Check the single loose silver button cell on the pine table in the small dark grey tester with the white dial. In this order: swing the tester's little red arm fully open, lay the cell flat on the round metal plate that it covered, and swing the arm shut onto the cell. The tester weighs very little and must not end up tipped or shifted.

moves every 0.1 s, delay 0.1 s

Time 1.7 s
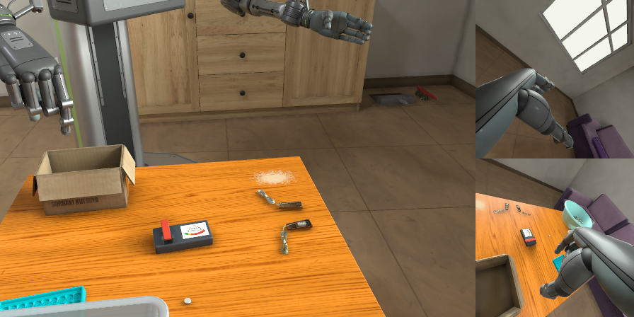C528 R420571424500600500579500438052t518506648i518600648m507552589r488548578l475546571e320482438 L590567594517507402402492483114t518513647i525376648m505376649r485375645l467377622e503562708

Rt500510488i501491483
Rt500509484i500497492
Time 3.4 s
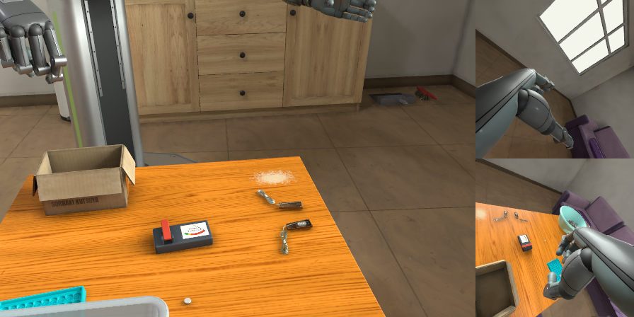C528 R420552424500600500579500438027t520525628i520587629m507552589r488548579l475546571e325455438 L590549594517507402402492483114t518513647i525376648m505376649r485375645l467377622e504543709

R499483501e481518501 L499483501e497485497
Re486519501
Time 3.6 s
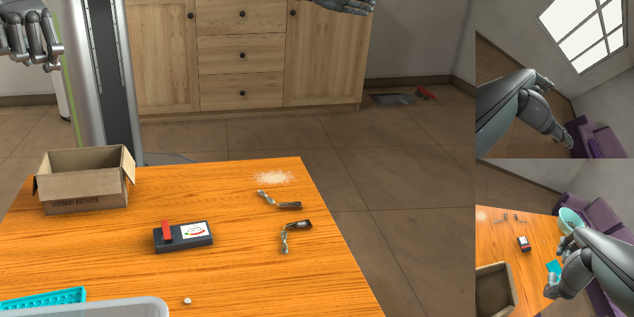C528 R420547424500600500579500438027t520525628i520587629m507552589r488548579l475546571e323452438 L591544594517507402402492483114t518513647i525376648m505376649r485375645l467377622e504539709

Re495508500
Re499501500 L500499501
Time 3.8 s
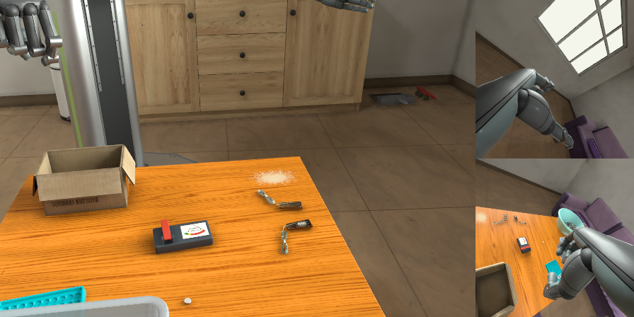C528 R420546424500600500579500438027t520525628i520587629m507552589r488548579l475546571e320457438 L590543594517507402402492483114t518513647i525376648m505376649r485375645l467377622e503537708

Re500499500
R499498501e500499500
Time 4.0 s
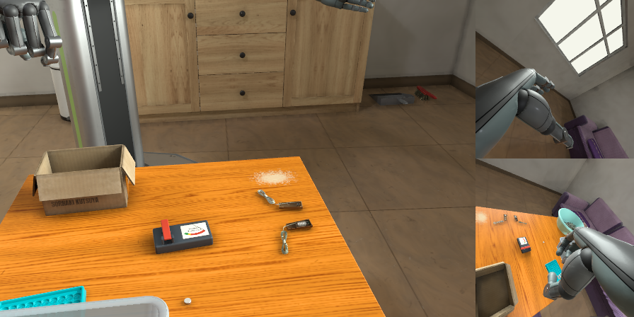C528 R420546424500600500579500438027t520525628i520587629m507552589r488548579l475546571e320457438 L590543594517507402402492483114t518513647i525376648m505376649r485375645l467377622e503537708

hold
R499499500
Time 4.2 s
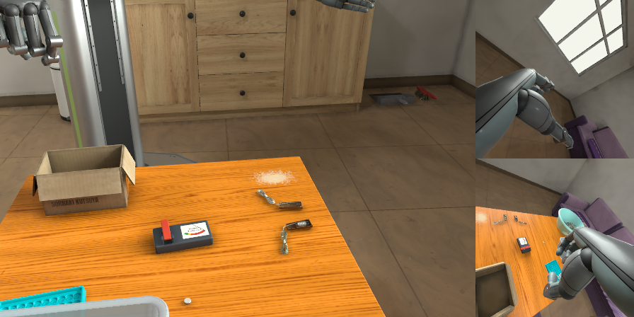C528 R420546424500600500579500438027t520525628i520587629m507552589r488548579l475546571e320457438 L590543594517507402402492483114t518513647i525376648m505376649r485375645l467377622e503537708

R500502498499503499500
R503505498498506499500
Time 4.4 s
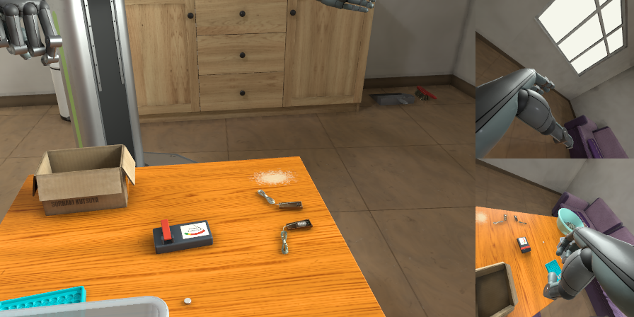C528 R420546424500600500579500438027t520525628i520587629m507552589r488548579l475546571e320457438 L590543594517507402402492483114t518513647i525376648m505376649r485375645l467377622e503537708

R506509500499507500500
R509512501499508500500
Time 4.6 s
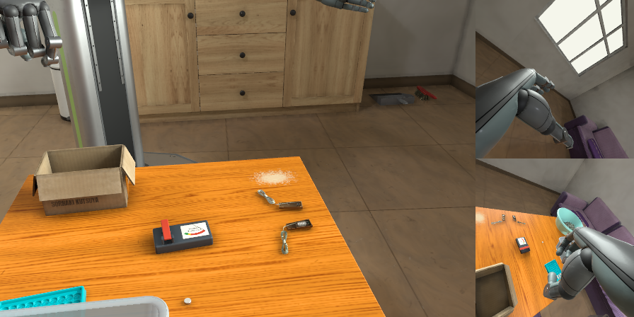C528 R420546423500600499577499436027t520525628i520587629m507552589r488548579l475546571e318465438 L591543594517507402402492483114t518513647i525376648m505376649r485375645l467377622e503537708

R510514501499509500500
R511515501498510500500
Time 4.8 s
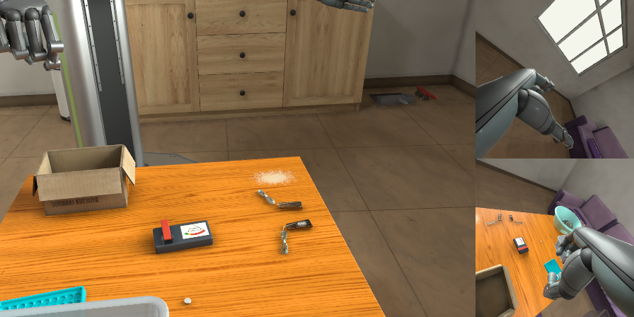C528 R422548423500600499574499433027t520525628i520587629m507552589r488548579l475546571e316482438 L590542594517507402402492483114t518513647i525376648m505376649r485375645l467377622e503537708

R512515501498512500500
R513516500497513500500
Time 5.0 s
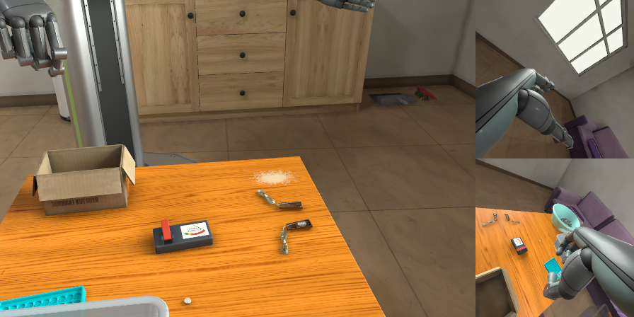C528 R423551423501600498570498429027t520525628i520587629m507552589r488548579l475546571e318497439 L590543594517507402402492483114t518513647i525376648m505376649r485375645l467377622e503537708

R514518499497514500500
R515520499497515500500
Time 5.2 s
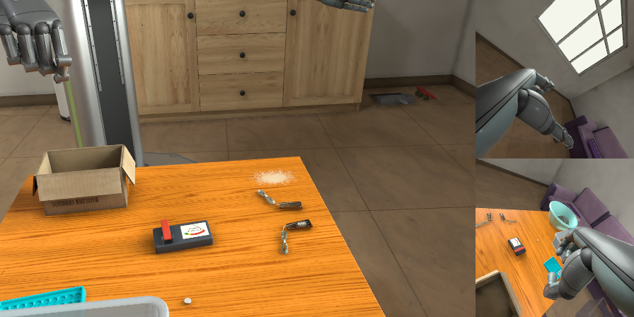C528 R426553423501600497565497424027t520525628i520587629m507552589r488548579l475546571e322512441 L590543594517507402402492483114t518513647i525376648m505376649r485375645l467377622e503537708

R516521499497516500500
R517522499497517499500
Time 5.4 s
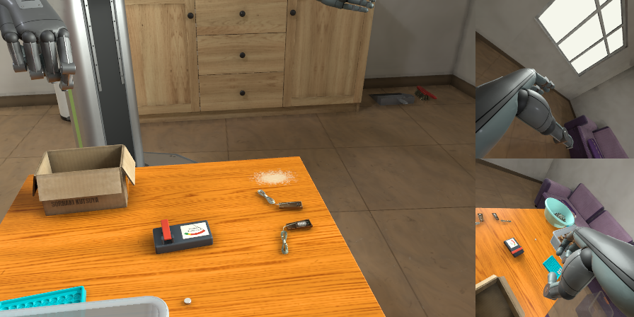C528 R428557423501600496559496419027t520525628i520587629m507552589r488548579l475546571e329527444 L590543594517507402402492483114t518513647i525376648m505376649r485375645l467377622e503537708

R518524499496518499500
R519526499496519500500
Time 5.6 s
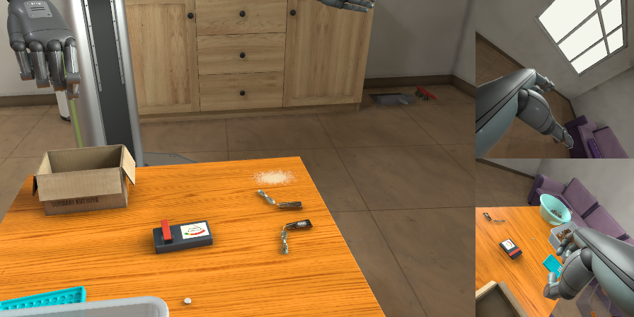C528 R431560422501600494551495414027t520525628i520587630m507552589r488548579l475546571e337541448 L590543594517507402402492483114t518513647i525376648m505376649r485375645l467377622e503537708

R520527499496520500500
R521528499496521500500
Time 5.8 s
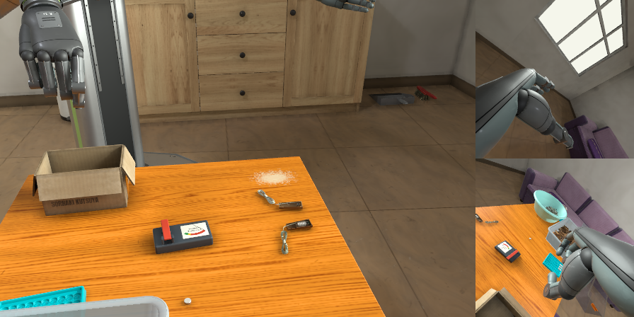C528 R434564422501600492542493410027t520525628i520587630m507552589r488548579l475546571e347554455 L590543594517507402402492483114t518513647i525376648m505376649r485375645l467377622e503537708

R522530498496522500500
R522531498496523500500
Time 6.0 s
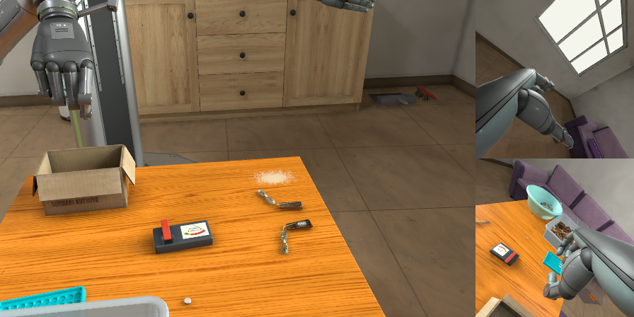C528 R438569422500600491531491405027t520525628i520587630m507552589r488548579l475546571e358565463 L591543594517507402402492483114t518513647i525376648m505376649r485375645l467377622e503537708

R523533498495524500500
R523533498495524500500
